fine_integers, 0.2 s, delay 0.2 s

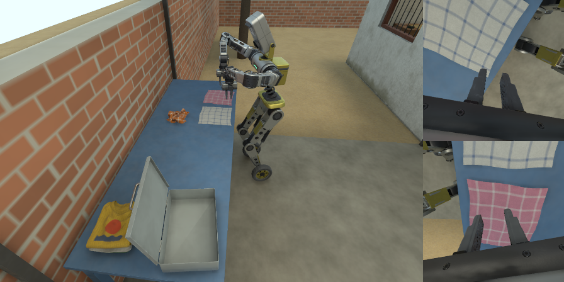R 341 -119 193, 0 0 -100, 100 0 0, 36. L 340 122 193, -1 0 -100, -100 0 1, 24. Base. Camera 677 1571 1013, -10 -76 -65, -99 15 -1
34074,-11851,19269,-22239,-22185,-20,3558,33987,12201,19299,22234,-22150,-77,2364,0,0,0

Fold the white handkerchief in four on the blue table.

34014,-11934,19307,-22241,-22185,-45,3558,33930,12118,19330,22240,-22157,-89,2364,11,4,1402
